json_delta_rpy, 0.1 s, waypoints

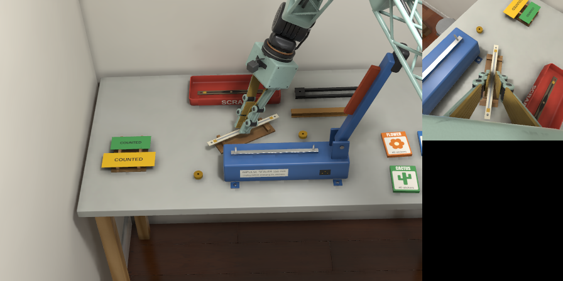R 551 -694 52, 39 21 -90, 47 -88 0, 15. Base. Camera 553 740 1486, 5 -69 -72, -100 -1 -5

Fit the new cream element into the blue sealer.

{"arm": {"position": {"x": 0.1, "y": -0.3, "z": 30.6}, "rotation": {"roll": 0.0, "pitch": 0.2, "yaw": 0.0}, "grip": 0.07}, "base": {"forward": -0.3, "left": 0.0, "turn_left": 0.0}}
